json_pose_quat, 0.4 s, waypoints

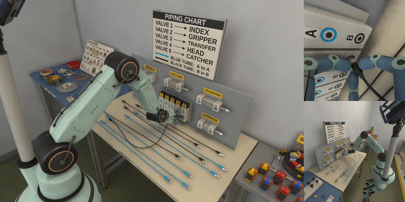R 653 -18 69, 82 9 -56, -57 15 -81, 17, tips 0 -15 130, 15 7 132, -16 7 132. Base. Camera -125 -561 799, 61 58 -55, 69 -72 0
{"arm": {"position": [0.653, -0.018, 0.069], "rotation": [0.380, -0.592, 0.656, -0.273], "gripper": 0.017, "thumb": [0.000, -0.015, 0.130], "index": [0.015, 0.007, 0.132], "middle": [-0.016, 0.007, 0.132]}, "base": [0.000, 0.000, 0.000]}

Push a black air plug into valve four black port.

{"arm": {"position": [0.649, -0.018, 0.069], "rotation": [0.412, -0.572, 0.637, -0.311], "gripper": 0.019, "thumb": [0.000, -0.018, 0.132], "index": [0.016, 0.008, 0.133]}}
